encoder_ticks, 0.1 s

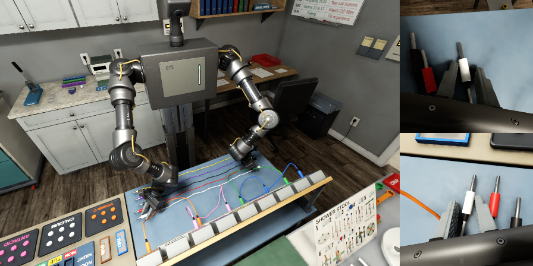R joints 60 13 -131 82 -79 -47 67, 415 -331 16, 29 -58 -77, -90 -44 0, 27. L joints 57 17 -131 87 -84 -47 80, 362 367 16, 20 62 -76, 95 -30 0, 27. Torso joints 930. Base. Camera 953 -230 944, -72 27 -64, 36 93 -1
2727,2198,556,2977,1154,1508,2809,27,2701,2243,556,3038,1097,1514,2958,27,930,0,0,2048

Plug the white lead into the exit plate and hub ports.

2727,2199,555,2977,1155,1507,2809,0,2701,2244,556,3037,1098,1514,2956,0,930,0,0,2048
